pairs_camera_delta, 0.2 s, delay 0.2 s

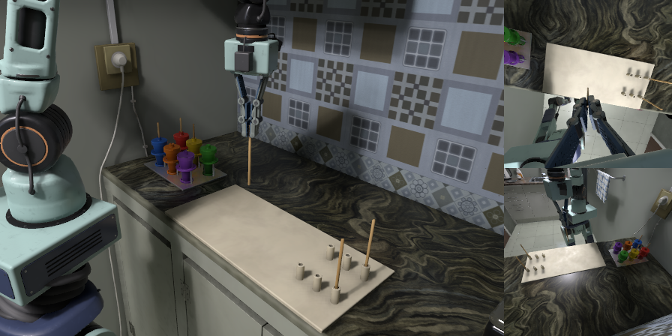R -4 -88 856, -2 91 41, 93 17 -34, 4. Base. Camera 560, 2 -91 -42

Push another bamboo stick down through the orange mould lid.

position x=-59 y=-38 z=+75 rotation rx=+0.3 ry=-0.2 rz=+0.3 grip=-4 | base forward=+0 left=+0 turn_left=+0.0
